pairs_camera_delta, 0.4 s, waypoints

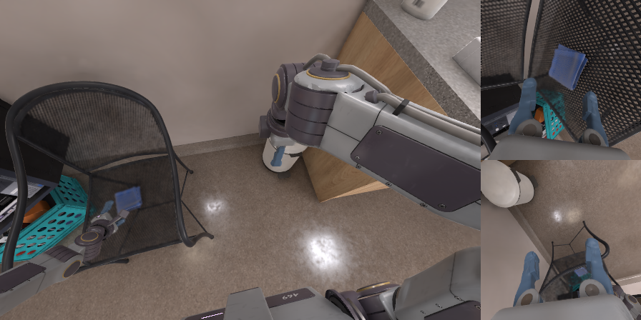R 83 -35 409, 0 39 92, 2 92 -39, 72. L -489 207 663, -24 -25 94, 29 90 32, 72. Base. Camera 1235, 0 -39 -92

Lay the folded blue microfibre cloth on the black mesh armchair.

R: position x=+0 y=+0 z=+0 | L: position x=-5 y=-15 z=-22 rotation rx=-5.0 ry=+1.2 rz=-1.0 | base forward=+0 left=+0 turn_left=+0.0
